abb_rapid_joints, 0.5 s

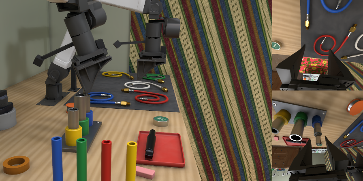R joints 61 15 87 62 104 36, 254 20 123, 34 12 -93, -39 92 -2, 45. L joints 1 23 78 78 91 -1, 396 296 114, 1 1 -100, 3 100 1, 75. Camera 439 -721 315, -5 97 -25, 100 6 4
T_ROB_R: MoveAbsJ [61.0,14.7,87.2,61.9,103.6,36.1], vmax, fine, tool0;
T_ROB_R: g_MoveTo 45.0;
T_ROB_L: MoveAbsJ [1.2,23.4,77.7,78.1,90.8,-0.8], vmax, fine, tool0;
T_ROB_L: g_MoveTo 75.0;

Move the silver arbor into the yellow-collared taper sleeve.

T_ROB_R: MoveAbsJ [61.1,14.7,87.2,61.7,103.3,36.7], vmax, fine, tool0;
T_ROB_R: g_MoveTo 4.7;
